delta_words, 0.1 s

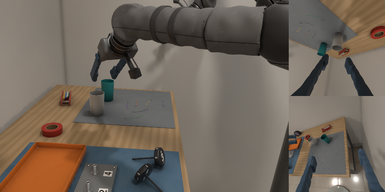R 99 166 1171, -70 67 -25, -8 28 96, 124. L -116 233 795, -36 71 61, -86 0 -50, 50. Camera 403, 2 35 94, 100 -5 0

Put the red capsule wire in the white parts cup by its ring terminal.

done
